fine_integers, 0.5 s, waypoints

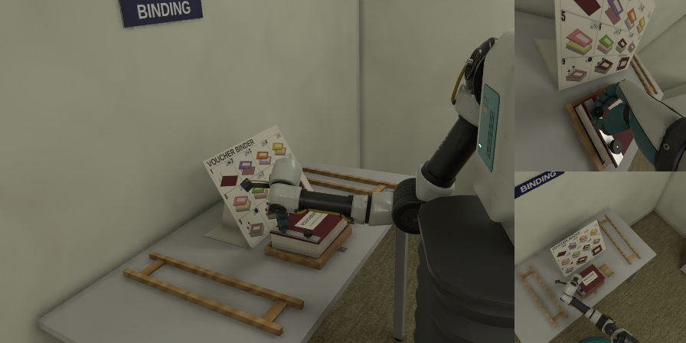R 473 -433 95, 1 1 -100, 22 -98 -1, 17, tips 15 31 124, 24 64 125, 6 63 125, -10 43 57, -21 42 52. Base. Camera 235 659 696, 25 -90 -36, -97 -23 -9
47266,-43305,9461,-31171,-3409,-100,1744,1495,3115,12420,2361,6428,12524,578,6290,12484,-1018,4292,5711,-2148,4180,5189,0,0,0

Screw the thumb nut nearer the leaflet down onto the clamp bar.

47453,-43336,9546,-31277,3112,24,2671,1539,2579,12438,2394,6986,12561,577,6831,12517,-1022,4298,5581,-2167,4181,5236,10,-12,1
